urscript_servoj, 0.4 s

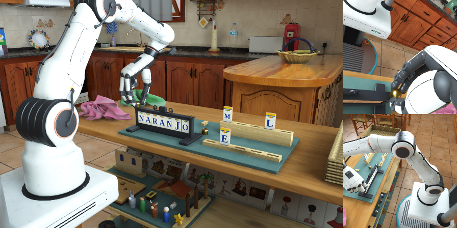R joints -8 31 78 -26 128 167, 544 122 130, 0 0 -100, -90 44 0, 17, tips 21 45 176, 34 83 178, 9 84 178, -14 61 80, -31 60 72. Torso joints 395. Camera -350 -651 425, 79 54 -29, 56 -83 -1
servoj([-0.1319, 0.5417, 1.3586, -0.4494, 2.2368, 2.9090])
rq_move(224)
set_thumb([0.021, 0.045, 0.176])
set_index([0.034, 0.083, 0.178])
set_middle([0.009, 0.084, 0.178])
set_ring([-0.014, 0.061, 0.080])
set_little([-0.031, 0.060, 0.072])
set_torso([0.395])

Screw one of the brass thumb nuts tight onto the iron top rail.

servoj([-0.2235, 0.5818, 1.2944, -0.7700, 2.4170, 2.4492])
rq_move(210)
set_thumb([0.021, 0.041, 0.177])
set_index([0.034, 0.087, 0.179])
set_middle([0.009, 0.089, 0.178])
set_ring([-0.015, 0.061, 0.080])
set_little([-0.031, 0.058, 0.072])
